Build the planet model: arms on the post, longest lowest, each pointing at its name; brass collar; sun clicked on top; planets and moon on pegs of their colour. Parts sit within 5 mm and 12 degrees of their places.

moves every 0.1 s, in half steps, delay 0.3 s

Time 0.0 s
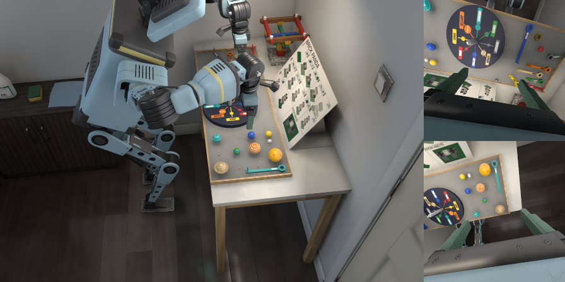C551 R526745484499600500510500401110e459696447 L525764593500600500490500599110e496725662

hold
B500499499
B499496497
B499491495
B498486492
B497482489
B497478487
B496474485
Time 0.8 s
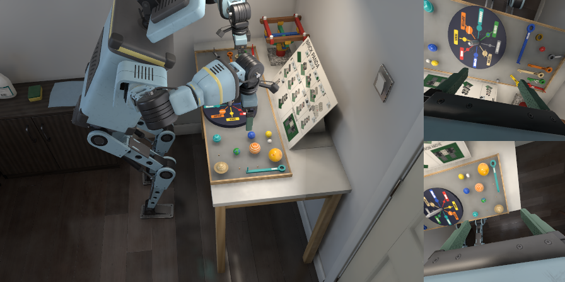C551 R525745480499600500509500400110e457696443 L525764589500600500491500600110e497725657

B496472483
B495469481
B495467479
B494465478
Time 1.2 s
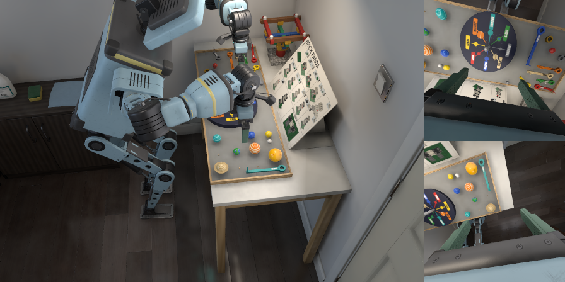C551 R520745464499600500505500400110e450696430 L525765573500600500495500600110e500725642

B494464478
B494463478
B494463478
B495464478
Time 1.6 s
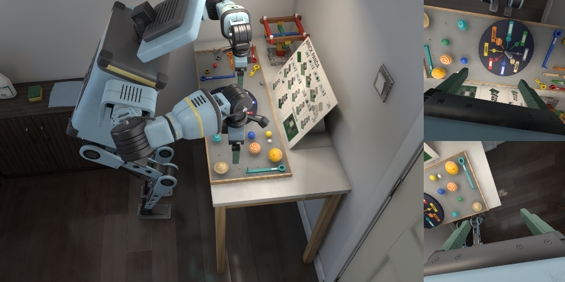C551 R513745445499600500499500400110e442696416 L524764553500600500501500600110e503725625

B495465478
B495467479
B495469481
B495471483
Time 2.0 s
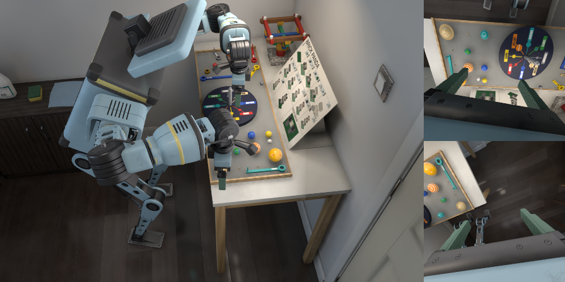C551 R503745421499600500492500400110e430696397 L521764529500600500507500600110e505725602

B496474484
B497478486
B497481489
B498485491
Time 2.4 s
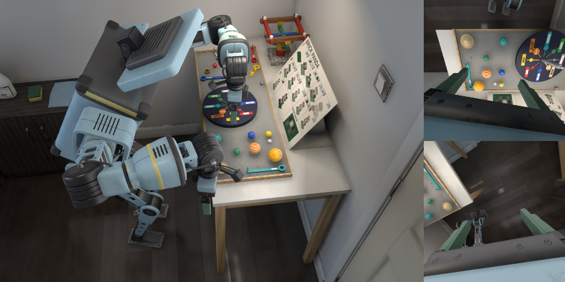C551 R493745401499600500486500401110e419696382 L517764508500600500513500599110e506725582

B499490494
B499495496
hold
hold
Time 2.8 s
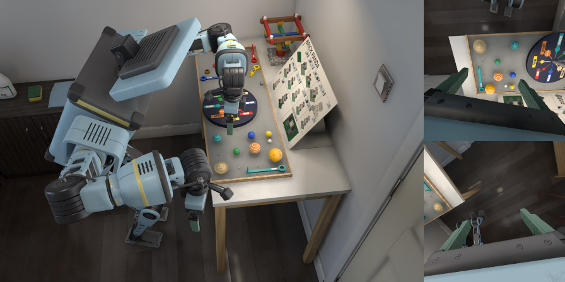C551 R485745389499600501482500402110e410696372 L514764494500600500517500598110e505725568

hold
hold
hold
hold
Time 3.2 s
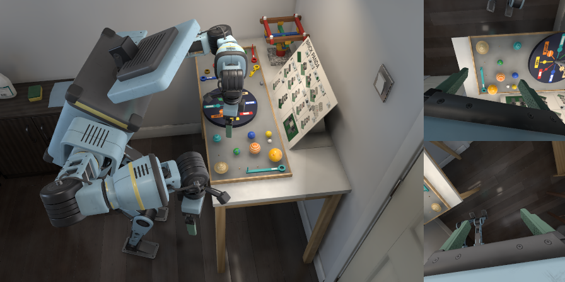C551 R485745388499600500482500402110e410696372 L514764493500600500518500598110e505725568

hold
L497508524500498500500
L494516554500496500460
L491526586500494500460
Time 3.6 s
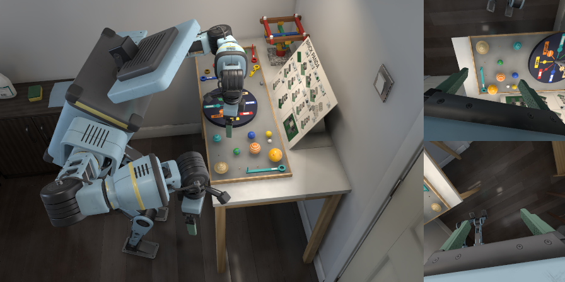C551 R485745388499600500482500402110e410696372 L514764493500600500518500598110e505725568

L489532608500494500460
L487536618500494502460
L487536618500492502460e463520615
L487536618500492500466
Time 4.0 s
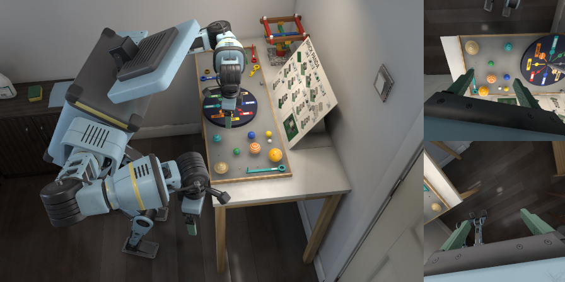C551 R485745388499600500482500402110e410696372 L512769507501600500514500599079e505728579

L486536620502492500500
L486538620502492502500
L489538618500494502500
L489538618500494500500
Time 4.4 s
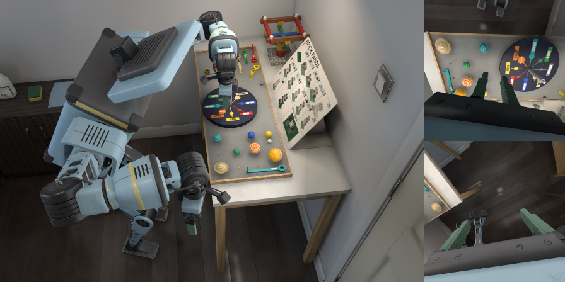C551 R485745388499600501482500402110e410696372 L509777533500600500509500600023e497733605

L487538618502492500500
L487538618502492502500
L487538618502492500500
L487540618500492500500
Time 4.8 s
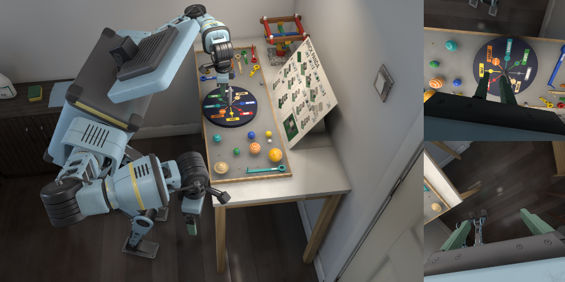C551 R485745388499600500482500402110e410696372 L506787563500600500503500600023e474740632

L487540616500492500500
L489542616502492500500
L489544616502492500500
L489544612500494500500e423494518
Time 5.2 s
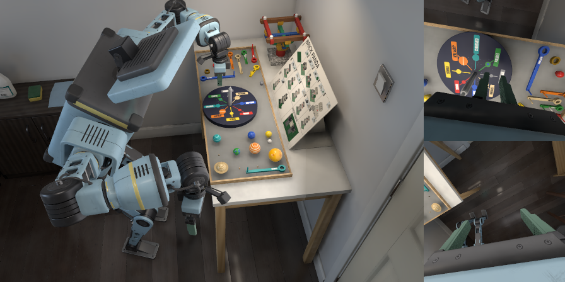C551 R485745388499600500482500402110e410696372 L503794585499600499497501600023e456741642

L487542600500494500500e440498510
L492534574e462502507
L497526546502496500500e480498501
L499516520
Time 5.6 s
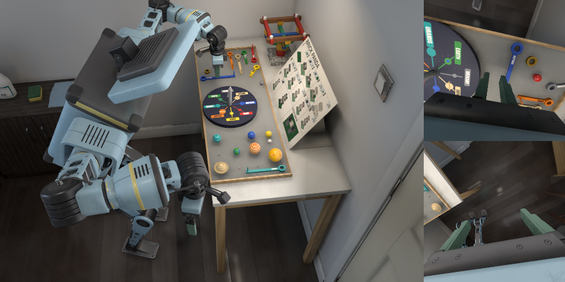C551 R485745388499600500482500402110e410696372 L500804610499600500492500600023e436740648

L498508506
hold
L500502500
hold
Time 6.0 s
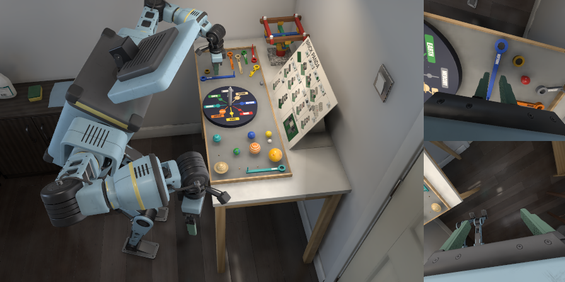C551 R485745388499600500482500402110e410696372 L499809619499600500490500599023e431739649

hold
hold
L500514500
L498530500498500500500
L498538500
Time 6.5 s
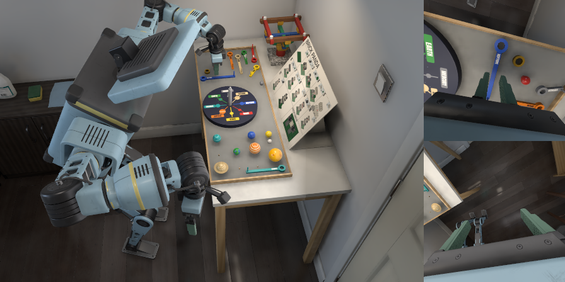C551 R485745388499600500482500402110e410696372 L499809619499600500490500599023e431739649

L500538500
L500530500
L500518500
L500508500
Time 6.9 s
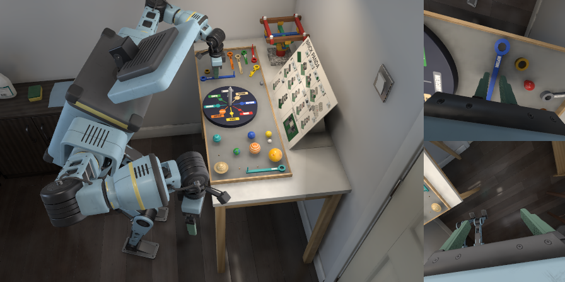C551 R485745388499600500482500402110e410696372 L499816619499600500490500599023e432740649

hold
hold
L500500500500500500493
hold
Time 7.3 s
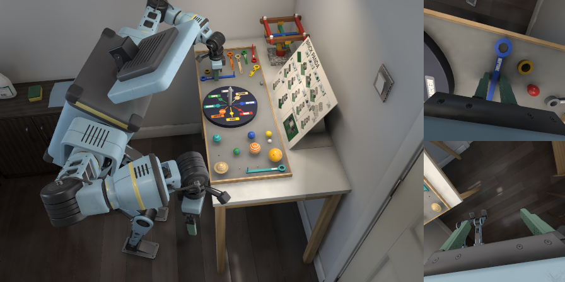C551 R485745388499600500482500402110e410696372 L499819619499600500490500599023e433740648

L500500500500500500493
hold
L500500500500500500496
hold
L500500500500500500496
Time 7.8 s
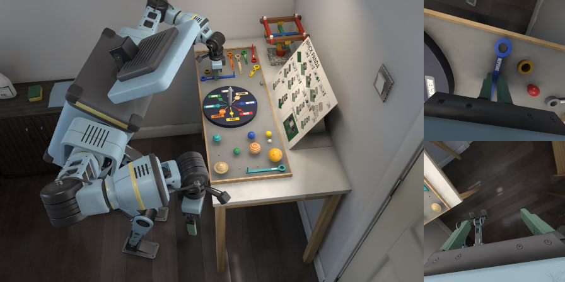C551 R485745388499600500482500402110e410696372 L499819619499600500490500599012e433740648

L500500500500500500504
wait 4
L500476500
L500448500
L500418500
L500396500
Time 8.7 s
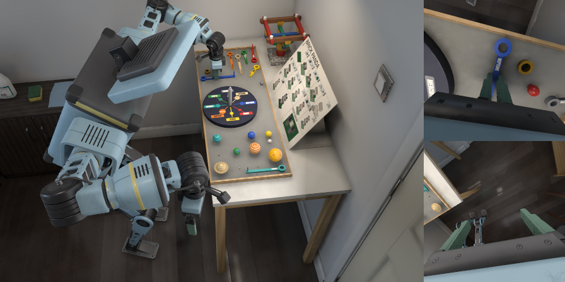C551 R485745388499600500482500402110e410696372 L499819619499600500490500599011e433740648

L500386500e488500502
L502390496e502506500
L513412480
L525438461
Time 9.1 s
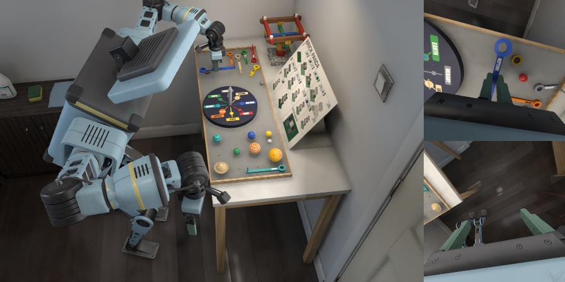C551 R485745388499600500482500402110e410696372 L499799619500600500490500599011e429738649

L544462433
L557478412
L563490402
L563498402
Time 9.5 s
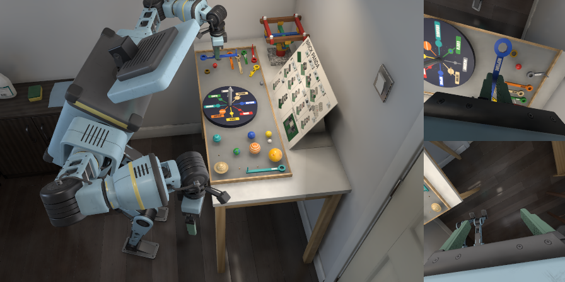C551 R484745388499600500482500402110e410696372 L502783615499600499490500599011e434739648

L563504402
L561508402
L559514408e586500447
L552520418
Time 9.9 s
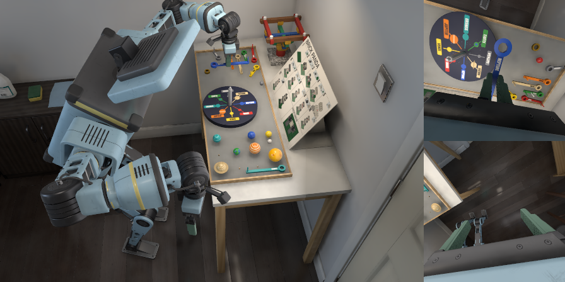C551 R485745388499600500482500402110e410696372 L515780594499600500490500599011e457739642

L536518441
L521518465
L510514486
L502508496
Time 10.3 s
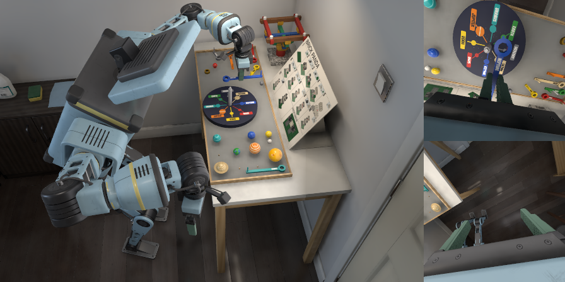C551 R485745388499600500482500402110e410696372 L528783574499600500490500599011e477740630

L500504500
hold
hold
hold
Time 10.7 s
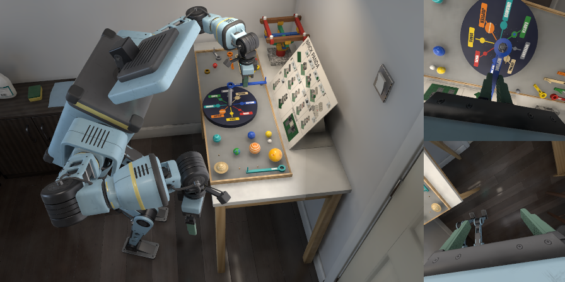C551 R485745388499600500482500402110e410696372 L531786569499600500490500599011e481741626

L500504502
L498510502
L498512502
L500510500
L502508500
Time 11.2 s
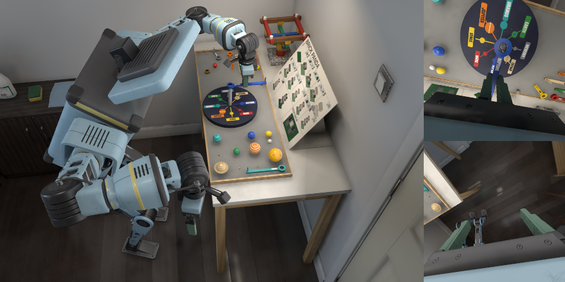C551 R485745388499600500482500402110e410696372 L531786570499600500490500599011e481741626

L500510500
L500510500
L500510500
L500510500
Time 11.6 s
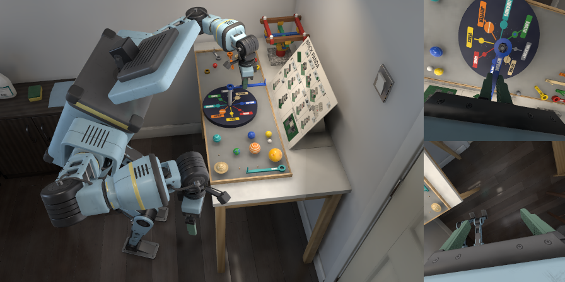C551 R485745388499600500482500402110e410696372 L531789570499600500490500599011e480742627

L500508500
L500506500
hold
hold
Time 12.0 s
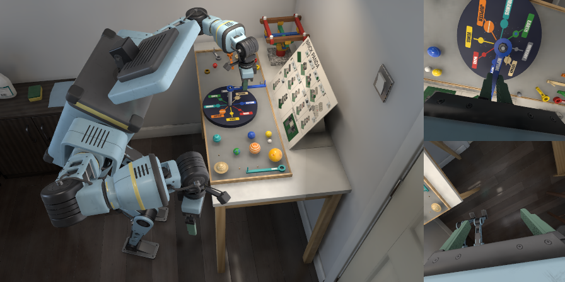C551 R485745388499600500482500402110e410696372 L531791570499600500490500599011e480743627

hold
L500520500
L500544500
L500560500
L500566500
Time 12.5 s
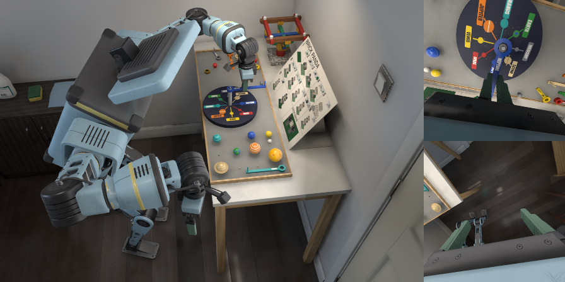C551 R485745388499600500482500402110e410696372 L531792570499600500490500599011e480743627

L500568500
L498564500
L498546500
L500526500500500500510
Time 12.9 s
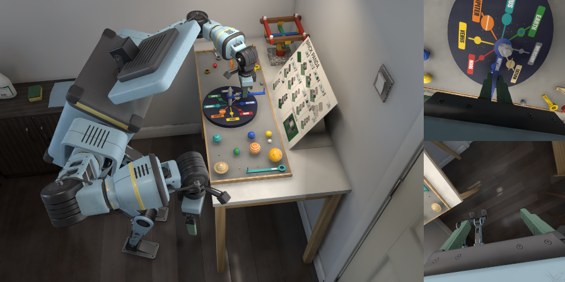C551 R485745388499600500482500402110e410696372 L531806570499600500490500599011e480749627

L500512500
hold
hold
hold
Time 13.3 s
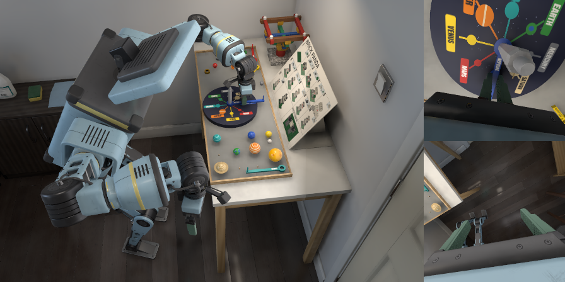C551 R485745388499600500482500402110e410696372 L531814570499600500490500599015e480751626

hold
L500480496e502486498
L503460482
L512452446
L517460412
L525466393
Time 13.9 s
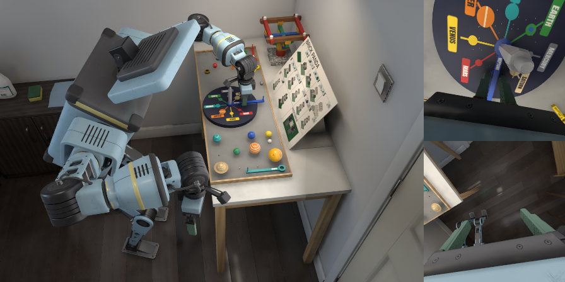C551 R485745388500600500482500402110e410695372 L531810568500600500489500599021e481749625

L525478387
L523488385
L523492385e551496403
L525496385e545494397
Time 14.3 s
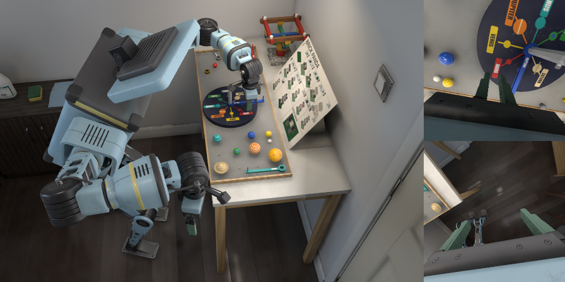C551 R485745388499600500482500402110e410696372 L535803549499600500490500599021e490749615

L525500385
L523504385
L523506385500502498500
L525510385
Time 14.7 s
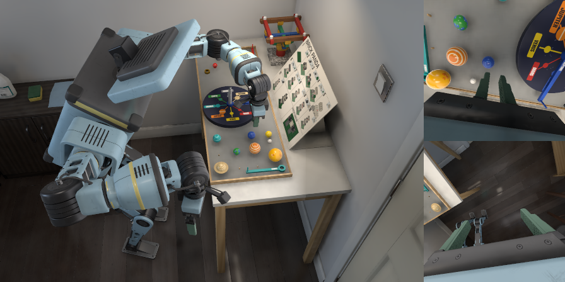C551 R485745388499600500482500402110e410696372 L541802524499600500490500599021e502748593

L525514387
L523516395
L521520407
L516522430
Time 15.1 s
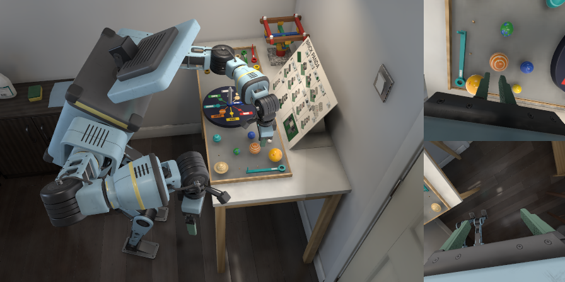C551 R485745388499600500482500402110e410696372 L546803498499600500490500600021e506749567

L509520456
L507516480
L504510494
hold
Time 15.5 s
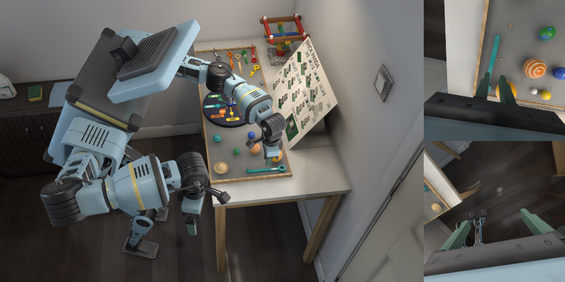C551 R485745388499600500482500402110e410696372 L550808479499600500490500600021e502750538

L500502500
hold
hold
L502500500
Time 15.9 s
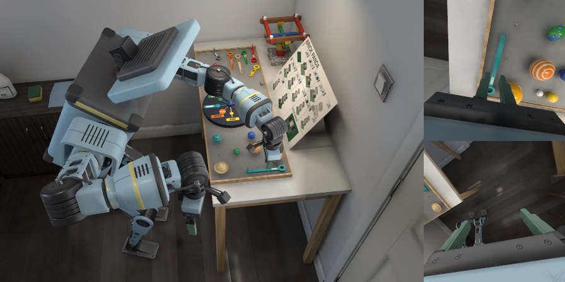C551 R485745388499600500482500402110e410696372 L551809478500600500490500600021e501750537

hold
hold
L500514500
L502528502
L502538502
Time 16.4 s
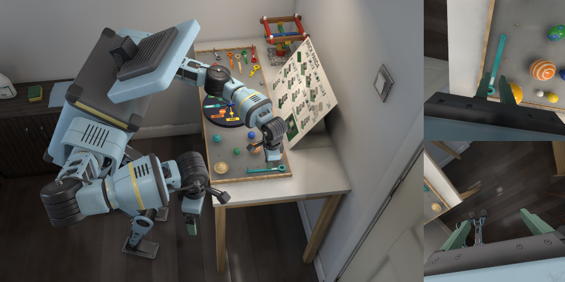C551 R485745388499600500482500402110e410696372 L551810478500600500490500600021e501750536

L502538500
L500530498
L500516500
L500508500
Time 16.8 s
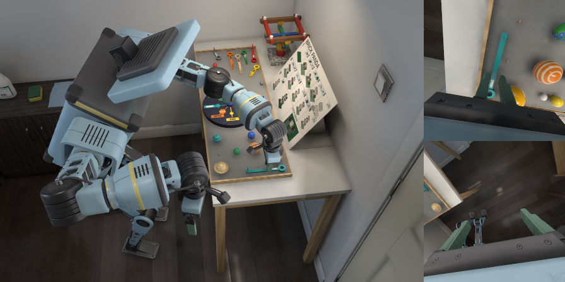C551 R485745388499600500482500402110e410696372 L551816479500600500490500600021e500754535

hold
hold
L500500500500500500493
hold
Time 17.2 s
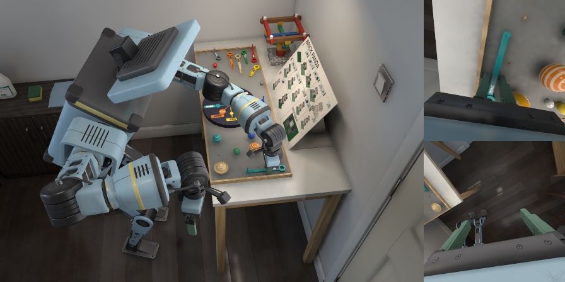C551 R485745388499600500482500402110e410696372 L551819478500600500490500600021e499755534

L500500500500500500494
hold
hold
hold
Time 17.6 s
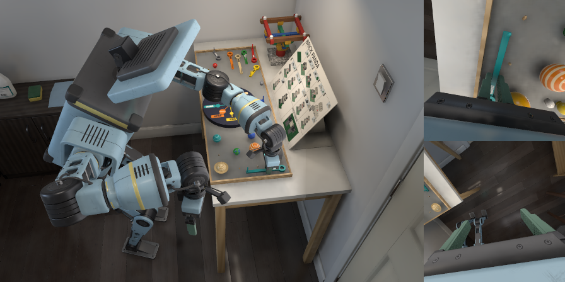C551 R485745388499600500482500402110e410696372 L551819478500600500490500600011e499755534

L500470500500500500496
L500438500500500500504
L500404502
L500384502
L500380502
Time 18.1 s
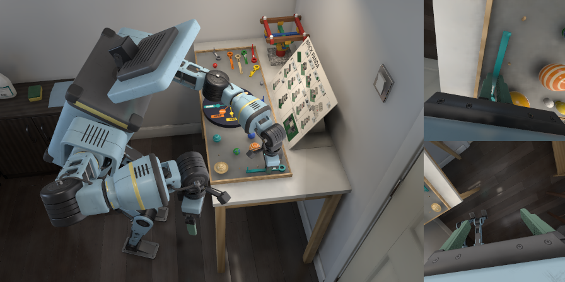C551 R485745388499600500482500402110e410696372 L551817478500600500491500600011e500754535

L496394506
L483428528
L470460551
L462478571
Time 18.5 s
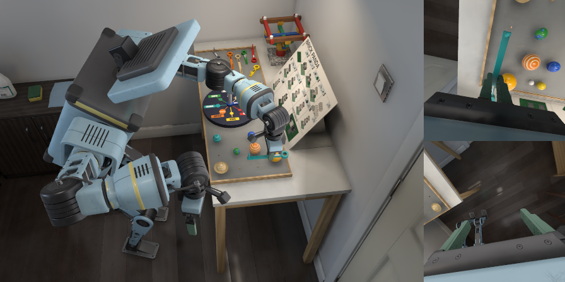C551 R485745388499600500482500402110e410696372 L551790479500600500490500600011e502739538

L453484585
L445488596
L441492606
L437498612
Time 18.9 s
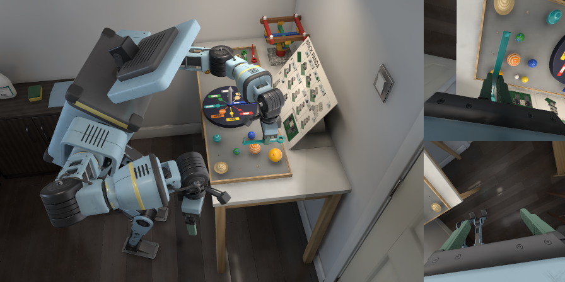C551 R485745388499600500482500402110e410696372 L545782488500600500491500600011e506737554

L435500614
L435502614
L435504616500498504500
L435506616
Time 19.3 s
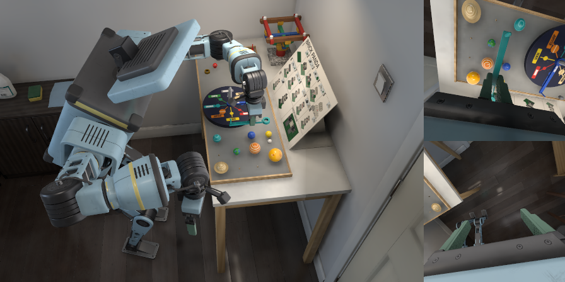C551 R485745388499600500482500402110e410696372 L533779511501600500491500600011e505739581

L435508614
L437510612
L437516610e411498601
L441518602
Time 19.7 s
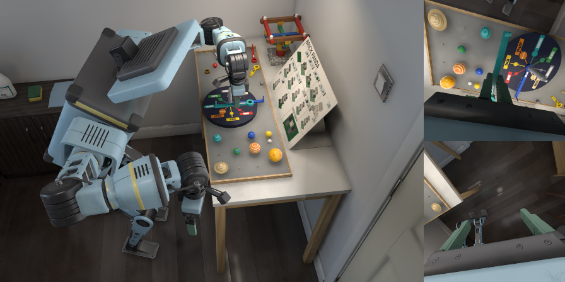C551 R485745388499600500482500402110e410696372 L518780536500600499490501599011e495741608

L456518577
L473518547
L487512522
L498508508
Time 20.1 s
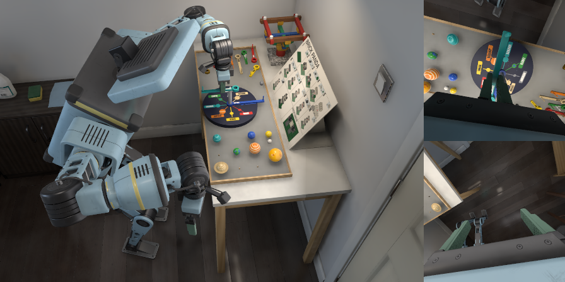C551 R485745388499600500482500402110e410696372 L505783560500600499490501599011e476741630

hold
L500502500
hold
hold
